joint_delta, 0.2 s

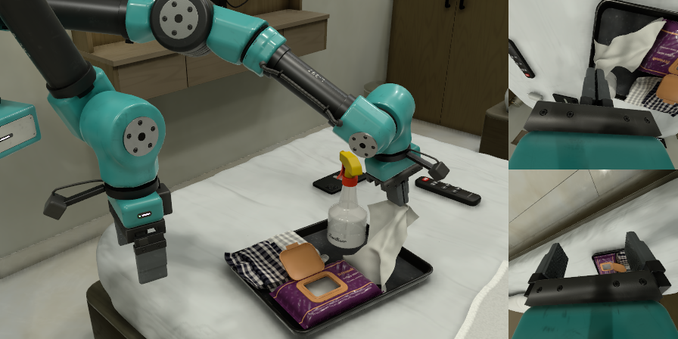R joints -21 60 111 -50 25 17, 573 0 734, 0 0 -100, -80 60 0, 94. L joints 13 83 37 -38 50 152, 846 449 659, 15 20 -97, -56 -79 -25, 2. Camera 999 -498 1170, -40 81 -44, 90 43 -2

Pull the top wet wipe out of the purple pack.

R500500500501500499500 L517534473422424536500
